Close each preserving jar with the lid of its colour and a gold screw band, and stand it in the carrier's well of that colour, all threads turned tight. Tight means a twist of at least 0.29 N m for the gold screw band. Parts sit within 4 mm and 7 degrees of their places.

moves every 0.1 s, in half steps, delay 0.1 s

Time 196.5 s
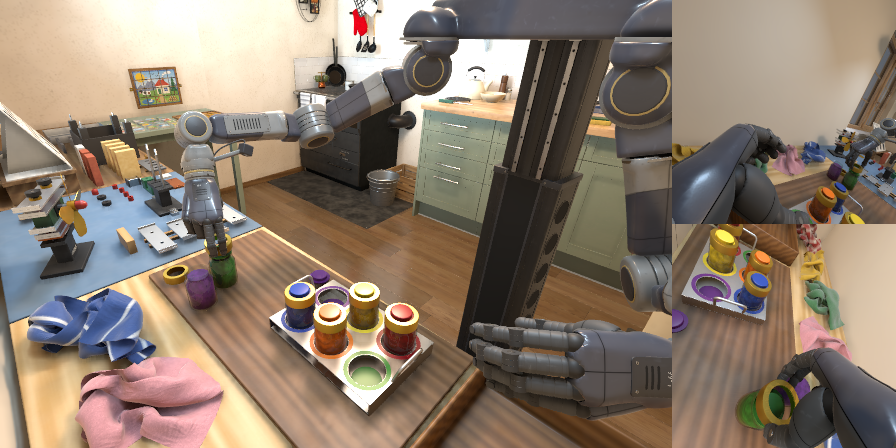C528 R434602410496599515529515406050t515514624i524579625m505579625r490542556l478542551e484554475 L546574318441539570581532550076t515499624i521408625m504407625r488408621l473406607e629589360

R502514501
R501508506
R500504510498500499500
R498502512491500498500
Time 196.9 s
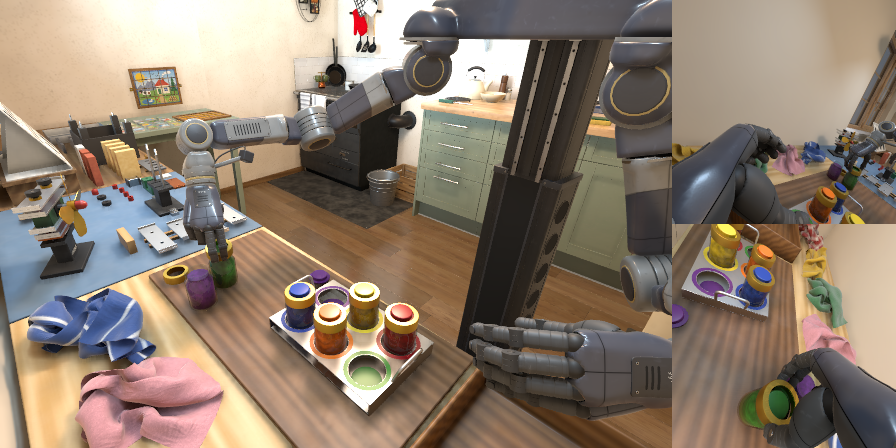C528 R434605411496599514530515406050t515514624i524579625m505579625r490542556l478542551e485555475 L546574318441539571581532550076t515499624i521408625m504407625r488408621l473406607e629589360

R501502508484500495500t501535490m501482495r500501500
R501504506479500494500
R501504506479500494500
R500506503
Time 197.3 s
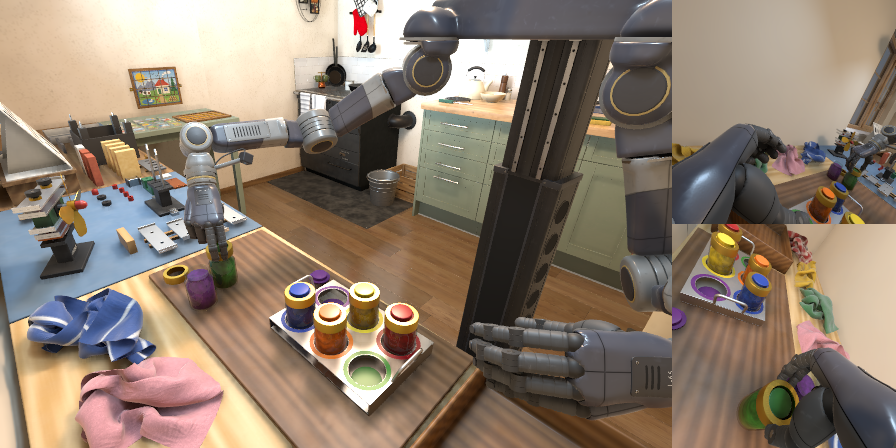C528 R433606412500600500530500405050t513514624i524578625m507579625r490543556l478542551e487558476 L546574318441539570581532550076t515499624i521408625m504407625r488408621l473406607e629589360

R503506500496500499500
R504502498t504536491
hold
hold
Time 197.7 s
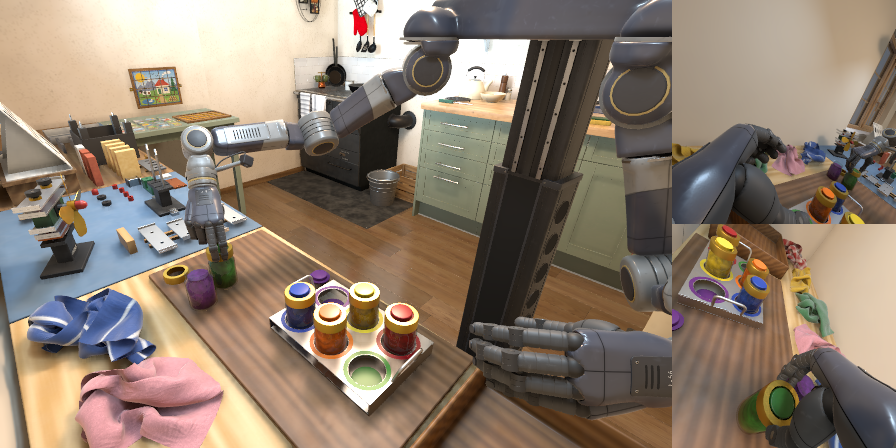C528 R434607412501600498530498405050t512514624i524578625m507579625r490543556l478542551e487558476 L546574318441539570581532550076t515499624i521408625m504407625r488408621l473406607e629589360

Rt506536491
R503504500500504500500
R503506500500514500500
R503506500500546500500
R503506500500578500500
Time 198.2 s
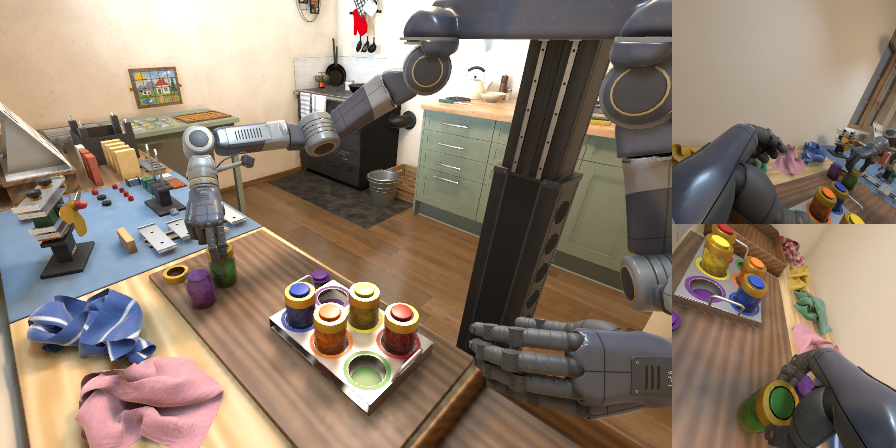C528 R434607412500600499521499402050t513514624i524578625m507579625r490543556l478542551e490562479 L546574318441539571580532550076t515499624i521408625m504407625r488408621l473406607e629589360

R502506501500592500500
R503506500500596500500
R501508498500596500500
R501508498500596500500t506536491
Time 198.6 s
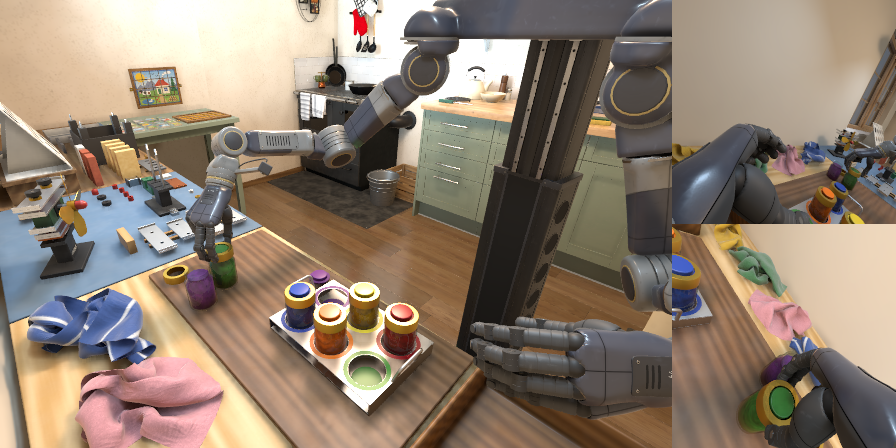C528 R434607412499600499454499411050t513514624i524578625m507579625r490543556l478542551e503573485 L546574318441539570580532550076t515499624i521408625m504407625r488408621l473406607e629589359

R501506498500594500500
R501506498500594500500
R501508498500596500500
R500508500500596500500
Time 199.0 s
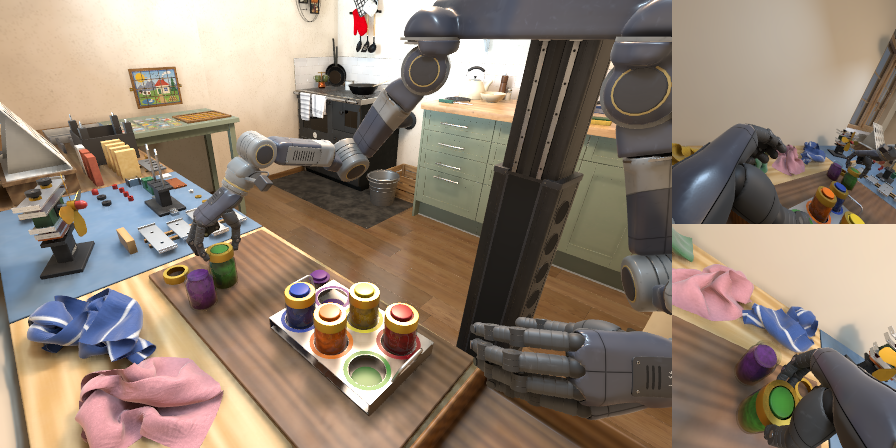C528 R434607412499600499407499463050t514514624i524578625m507579625r490543556l478542551e508579477 L546574318441539570580532550076t515499624i521408625m504407625r488408621l473406607e629589359

R499508502502596501500t507536491
R499506502502596501500
R499506502500596500500
R499506502500590500500
